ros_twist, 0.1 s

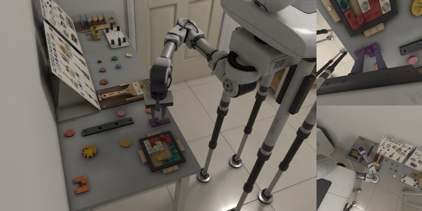R 540 -111 52, 0 0 -100, 95 -32 0, 32. Base. Camera 925 586 904, -34 -62 -70, -88 47 2

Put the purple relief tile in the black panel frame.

twist: {linear: {x: -0.001, y: -0.003, z: -0.065}, angular: {x: 0.00, y: 0.00, z: 0.00}}
gripper: {position: 0.032}
cmd_vel: {linear: {x: 0.000, y: 0.000}, angular: {z: 0.00}}
